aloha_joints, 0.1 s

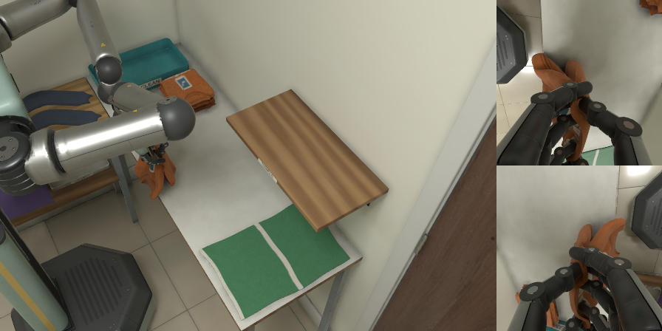R joints 97 18 -116 123 -67 -25 12, 438 -49 923, 30 6 -95, -95 0 -30, 1, tips 0 -4 143, 23 -3 144, 0 14 148, -23 2 146. L joints 94 20 -113 122 -70 -26 11, 440 54 920, 30 -5 -95, 95 3 30, 4, tips 0 8 144, 23 6 143, 0 -14 147, -23 -1 146. Torso joints 797. Base. Camera 152 -1052 2130, 33 53 -78, 85 -52 1
[1.634, 0.343, -1.970, 2.129, -1.221, -0.457, 0.197, 0.03, 0.000, 0.008, 0.144, 0.023, 0.006, 0.143, 0.000, -0.014, 0.147, -0.023, -0.001, 0.146, 1.695, 0.309, -2.026, 2.143, -1.163, -0.436, 0.206, 0.00, 0.000, -0.004, 0.143, 0.023, -0.003, 0.144, 0.000, 0.014, 0.148, -0.023, 0.002, 0.146, 0.797, 0.000, 0.000, 0.000]

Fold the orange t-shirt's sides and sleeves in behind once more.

[1.621, 0.339, -1.981, 2.118, -1.213, -0.490, 0.194, 0.00, 0.000, -0.002, 0.139, 0.023, 0.007, 0.143, 0.000, -0.004, 0.144, -0.023, 0.003, 0.144, 1.685, 0.302, -2.037, 2.132, -1.160, -0.464, 0.207, 0.00, 0.000, 0.005, 0.138, 0.023, -0.003, 0.144, 0.000, 0.003, 0.144, -0.023, -0.001, 0.144, 0.797, 0.000, 0.000, 0.000]
